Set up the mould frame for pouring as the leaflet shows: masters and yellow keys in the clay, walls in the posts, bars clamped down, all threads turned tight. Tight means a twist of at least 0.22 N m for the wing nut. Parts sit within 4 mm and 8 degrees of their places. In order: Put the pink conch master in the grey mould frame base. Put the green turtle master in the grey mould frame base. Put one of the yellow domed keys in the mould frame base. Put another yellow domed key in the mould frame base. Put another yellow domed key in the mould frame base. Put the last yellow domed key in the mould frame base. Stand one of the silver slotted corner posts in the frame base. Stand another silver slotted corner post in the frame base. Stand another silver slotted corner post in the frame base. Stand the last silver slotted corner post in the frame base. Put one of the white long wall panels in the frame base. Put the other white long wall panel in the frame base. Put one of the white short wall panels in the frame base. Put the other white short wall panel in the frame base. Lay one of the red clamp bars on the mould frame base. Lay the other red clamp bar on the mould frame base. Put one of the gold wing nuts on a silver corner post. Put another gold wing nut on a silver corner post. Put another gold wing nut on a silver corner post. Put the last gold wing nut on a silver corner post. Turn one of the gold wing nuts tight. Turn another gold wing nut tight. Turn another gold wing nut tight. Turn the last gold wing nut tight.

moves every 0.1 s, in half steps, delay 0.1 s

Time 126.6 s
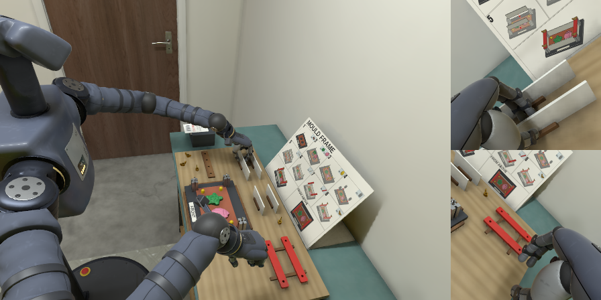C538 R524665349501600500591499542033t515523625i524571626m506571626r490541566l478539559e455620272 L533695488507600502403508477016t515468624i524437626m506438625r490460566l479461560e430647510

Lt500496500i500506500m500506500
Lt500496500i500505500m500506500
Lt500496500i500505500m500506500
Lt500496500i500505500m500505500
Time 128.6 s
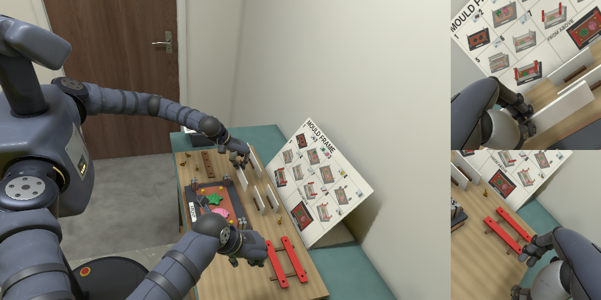C538 R524665349501600500591499542033t515523625i524571626m506571626r490541566l478539559e455620272 L525676449508600502403508477000t515460623i523447625m506448625r490459557l478459552e443645498

L482480400
L484498409
L486516432
L492532463e509508478
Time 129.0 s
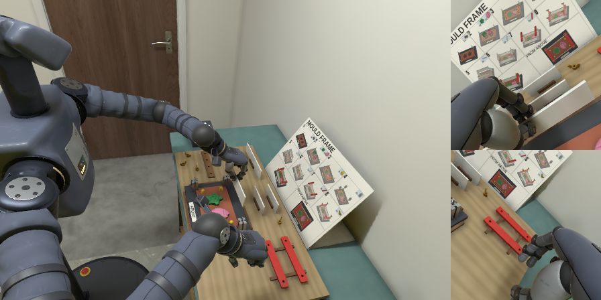C538 R524665349501600500591499542033t515523625i524571626m506571626r490541566l478539559e455620272 L521673428508600502403508477000t515460623i523447625m506448625r490458556l478458551e450647487

L497530490
L500516500
hold
hold
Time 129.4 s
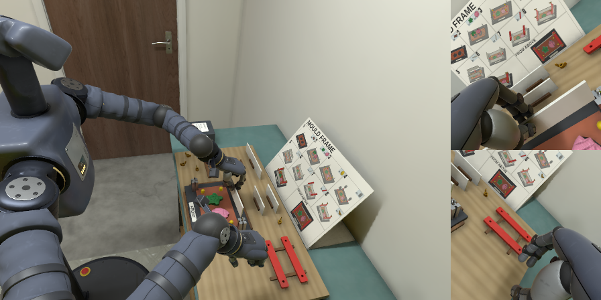C538 R524664349501600500591499542033t515523625i524571626m506571626r490541566l478539559e455620272 L521677426507600502403508477000t515460623i523447625m506448625r490458556l478458551e450648486

hold
Lr500499499l502502504
L498502501
Ll502502504
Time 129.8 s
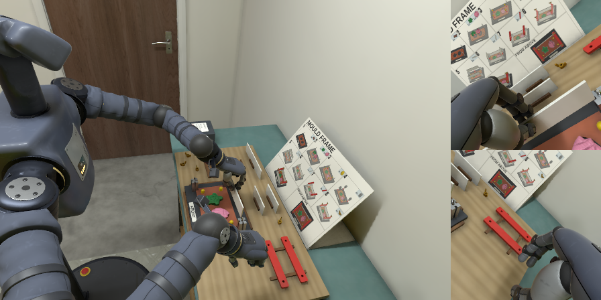C538 R524665349501600500591499542033t515523625i524571626m506571626r490541566l478539559e455620272 L521677425507600502403508477000t515460623i523447625m506448625r490458556l479459553e450648486

Ll502502503
Ll502503503
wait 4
L500502500
L502506499499504496500
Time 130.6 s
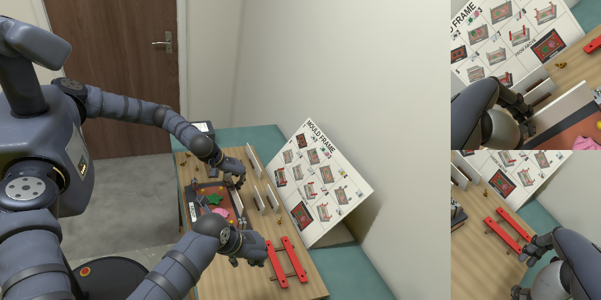C538 R524665349501600500591499542033t515523625i524571626m506571626r490541566l478539559e455620272 L521677426507600502403508477000t515460623i523447625m506448625r490457556l481463557e450648486

L503508500500506493500
L501508502500504493500
L501506502499504496500
L501508502
